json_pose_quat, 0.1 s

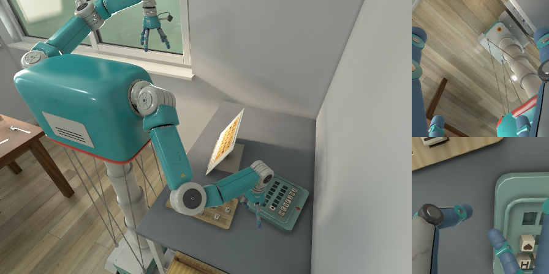R 67 -638 78, -1 1 -100, 47 -88 -2, 28, tips 0 -20 123, 91 0 113, 0 21 123, -96 0 108. L 418 -16 568, 0 0 -100, 0 -100 0, 126, tips 0 73 123, 73 0 123, 0 -73 123, -73 0 123. Base. Camera -476 -656 894, 70 30 -65, 39 -92 0
{"right": {"position": [0.067, -0.638, 0.078], "rotation": [0.007, -0.970, -0.243, 0.006], "gripper": 0.028, "thumb": [0.000, -0.020, 0.123], "index": [0.091, 0.000, 0.113], "middle": [0.000, 0.021, 0.123], "ring": [-0.096, 0.000, 0.108]}, "left": {"position": [0.418, -0.016, 0.568], "rotation": [0.001, 1.000, 0.000, 0.001], "gripper": 0.126, "thumb": [0.000, 0.073, 0.123], "index": [0.073, 0.000, 0.123], "middle": [0.000, -0.073, 0.123], "ring": [-0.073, 0.000, 0.123]}, "base": [0.000, 0.000, 0.000]}

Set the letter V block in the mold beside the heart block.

{"right": {"position": [0.053, -0.615, 0.077], "rotation": [0.007, -0.947, -0.321, 0.002], "index": [0.094, 0.000, 0.110], "ring": [-0.096, 0.000, 0.109]}}
